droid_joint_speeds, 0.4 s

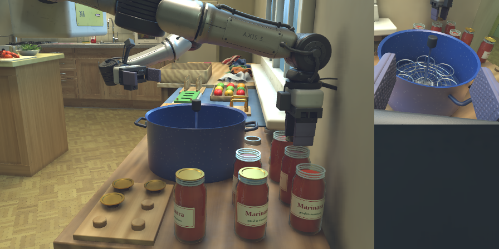R joints 74 31 -90 42 87 -75 4, 680 -364 156, 0 0 -100, 13 -99 0, 50. L joints 70 -1 -141 131 -42 -115 -69, 274 -55 229, 82 -57 0, -57 -82 0, 86. Torso joints 407. Base. Camera 535 -1065 378, -13 95 -28, 99 13 0

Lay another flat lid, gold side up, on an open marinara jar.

[-0.06, -0.08, 0.02, -0.18, 0.00, 0.04, -0.09, 0.53, 0.00, 0.00, 0.00, 0.00, 0.00, 0.00, 0.00, 0.08, 0.000, 0.000, 0.000, 0.000]
